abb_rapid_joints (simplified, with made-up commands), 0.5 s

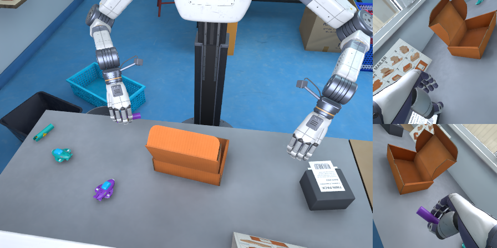R joints -10 47 -10 120 43 -57 1, 422 -274 880, 0 0 -100, 89 46 0, 19, tips 15 30 124, 21 64 126, 3 64 125, -13 60 122, -28 61 109. L joints 14 59 -28 101 70 -50 -18, 504 327 896, 0 0 -100, -80 61 0, 37, tips 15 -21 124, 21 -73 125, 4 -73 125, -13 -73 122, -27 -76 109. Torso joints 799. Base. Camera 1093 57 1608, -67 -11 -74, -14 99 -1
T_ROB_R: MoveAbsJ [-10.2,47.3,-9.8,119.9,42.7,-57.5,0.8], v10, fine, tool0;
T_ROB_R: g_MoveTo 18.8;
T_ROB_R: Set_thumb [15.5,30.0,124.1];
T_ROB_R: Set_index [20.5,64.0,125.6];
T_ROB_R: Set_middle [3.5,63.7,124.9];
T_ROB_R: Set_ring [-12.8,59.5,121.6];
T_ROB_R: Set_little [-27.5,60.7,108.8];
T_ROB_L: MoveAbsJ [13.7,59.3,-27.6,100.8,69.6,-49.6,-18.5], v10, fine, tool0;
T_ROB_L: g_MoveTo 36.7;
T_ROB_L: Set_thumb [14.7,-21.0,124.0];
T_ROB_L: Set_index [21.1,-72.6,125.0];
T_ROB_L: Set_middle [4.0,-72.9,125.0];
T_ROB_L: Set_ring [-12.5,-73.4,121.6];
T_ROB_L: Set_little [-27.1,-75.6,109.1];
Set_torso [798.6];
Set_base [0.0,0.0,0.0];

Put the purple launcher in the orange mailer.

T_ROB_R: MoveAbsJ [2.6,14.2,-28.6,120.0,-4.1,-87.5,30.5], v300, fine, tool0;
T_ROB_R: g_MoveTo 3.8;
T_ROB_R: Set_thumb [13.5,43.0,120.1];
T_ROB_R: Set_index [20.2,55.3,123.2];
T_ROB_R: Set_middle [3.7,60.4,123.8];
T_ROB_R: Set_ring [-12.5,58.1,121.0];
T_ROB_R: Set_little [-27.6,60.6,108.8];
T_ROB_L: MoveAbsJ [13.8,59.2,-27.6,100.6,69.6,-49.6,-18.6], v10, fine, tool0;
T_ROB_L: g_MoveTo 36.4;
T_ROB_L: Set_thumb [14.9,-21.6,124.0];
T_ROB_L: Set_index [21.0,-72.7,125.0];
T_ROB_L: Set_middle [4.0,-73.0,125.0];
T_ROB_L: Set_ring [-12.5,-73.3,121.6];
T_ROB_L: Set_little [-27.1,-74.9,109.1];
